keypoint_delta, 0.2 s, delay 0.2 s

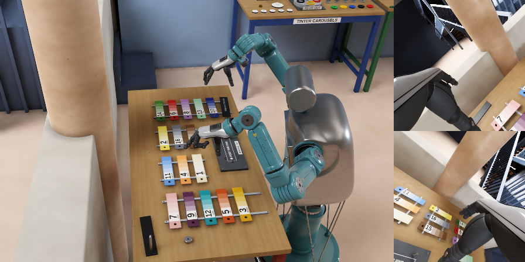R 125 996 1652, 0 100 0, -99 0 11, 96, tips 15 -12 123, 21 106 124, 4 106 125. L 43 955 1132, -23 97 6, 97 23 -1, 72, tips 15 12 123, 16 -106 124, 6 -44 74. Base. Camera 1333, 2 61 79, 100 -2 0

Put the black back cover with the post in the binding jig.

R500500500 L416488456475499511488488492t500500500i500500500m500500501 B500500500
